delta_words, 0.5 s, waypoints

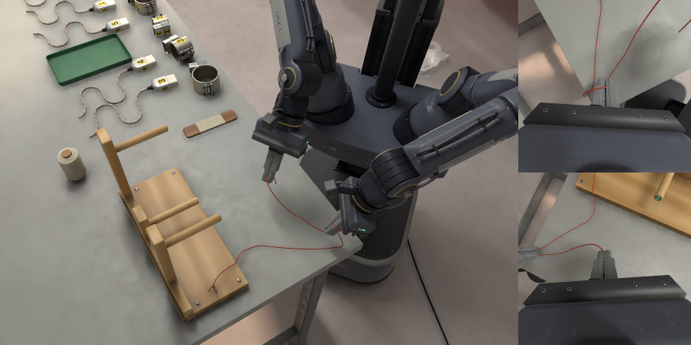R 31 829 587, -27 84 -47, -87 0 49, 0. L 166 873 481, -37 93 0, 2 0 100, 1. Camera 1708, 1 81 58, 100 -1 0

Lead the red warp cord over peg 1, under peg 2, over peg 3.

R right 0 tipaway 0 L right 1 down 1 tipaway 0 open 35
